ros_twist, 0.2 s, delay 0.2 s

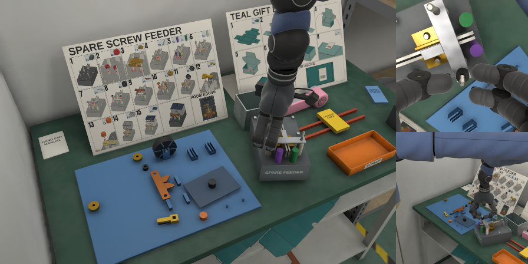R 595 -365 120, 0 1 -100, -40 92 1, 19, tips 0 -22 159, 15 20 160, -15 19 160. Base. Camera 268 198 734, 52 -51 -69, -69 -72 0

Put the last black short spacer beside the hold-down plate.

twist: {linear: {x: -0.001, y: 0.003, z: 0.064}, angular: {x: 0.00, y: 0.00, z: 0.00}}
gripper: {position: 0.019}
thumb: {thumb_x: 0.000, thumb_y: 0.000, thumb_z: 0.000}
index: {index_x: 0.000, index_y: 0.000, index_z: 0.000}
middle: {middle_x: 0.000, middle_y: 0.000, middle_z: 0.000}
cmd_vel: {linear: {x: 0.000, y: 0.000}, angular: {z: 0.00}}
